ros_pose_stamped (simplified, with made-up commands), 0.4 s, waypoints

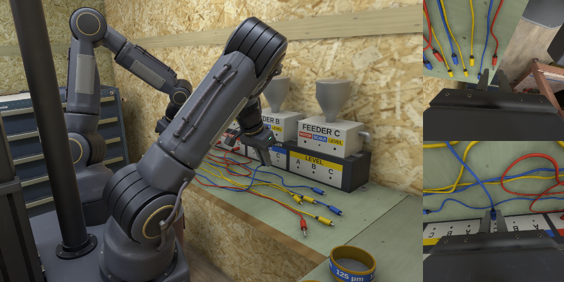R 543 -49 823, 41 0 -91, 1 100 0, 12. L 351 236 845, -8 41 -91, -98 -18 0, 21. Base. Camera -126 -678 1180, 56 77 -30, 80 -60 -5
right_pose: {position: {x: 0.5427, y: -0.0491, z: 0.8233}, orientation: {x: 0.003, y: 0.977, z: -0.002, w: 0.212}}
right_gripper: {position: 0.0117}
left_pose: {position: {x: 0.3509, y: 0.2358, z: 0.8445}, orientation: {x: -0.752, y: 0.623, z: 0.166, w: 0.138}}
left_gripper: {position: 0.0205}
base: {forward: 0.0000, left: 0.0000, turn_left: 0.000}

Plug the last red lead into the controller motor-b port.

right_pose: {position: {x: 0.5609, y: -0.0491, z: 0.8156}, orientation: {x: -0.005, y: 0.977, z: 0.001, w: 0.213}}
right_gripper: {position: 0.0000}
left_pose: {position: {x: 0.3507, y: 0.2341, z: 0.8270}, orientation: {x: -0.752, y: 0.624, z: 0.165, w: 0.137}}
base: {forward: 0.0002, left: 0.0000, turn_left: 0.000}
